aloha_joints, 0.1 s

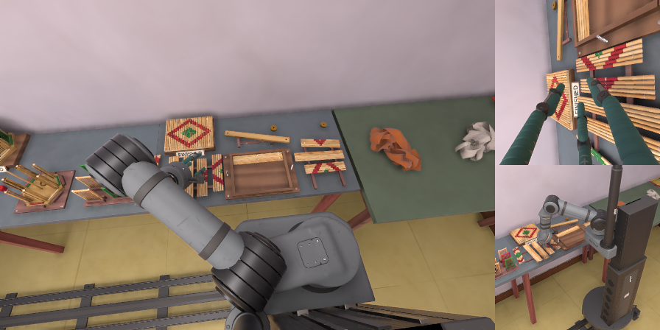R joints -98 50 66 108 -118 55 13, 465 313 94, 68 -30 -66, -68 -59 -43, 55. Torso joints 792. Base. Head -6 61. Camera 5 162 873, 48 -5 -87, -11 -99 0
[-1.713, 0.879, 1.153, 1.890, -2.057, 0.955, 0.231, 0.43, 0.792, 0.000, 0.000, 0.000, -0.108, 1.064]

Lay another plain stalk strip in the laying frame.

[-1.676, 0.791, 1.152, 1.952, -2.208, 0.988, 0.272, 0.43, 0.791, 0.000, 0.000, 0.000, -0.109, 1.063]
